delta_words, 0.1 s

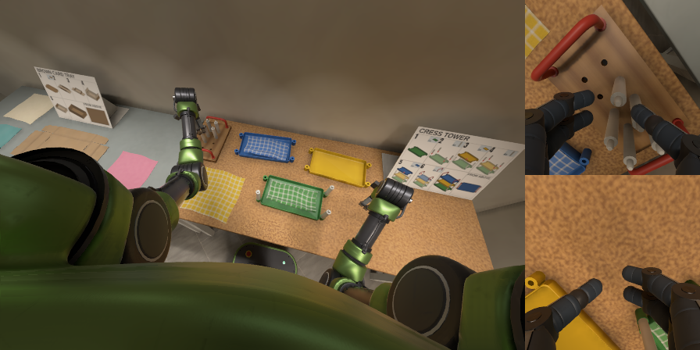R 452 723 246, 0 100 1, -74 0 -67, 20, tips 0 -19 145, 12 18 146, -12 18 146. L -333 710 646, 4 100 -7, -50 8 86, 37, tips 0 27 145, 12 -26 146, -12 -27 146. Base. Camera 845, 0 89 46, 100 0 0

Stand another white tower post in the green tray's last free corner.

R right 0t500500500i500500500m500500500 L left 4 down 18 away 5 tipaway 0 close 1t500500500i500499500m500499500 B500500500
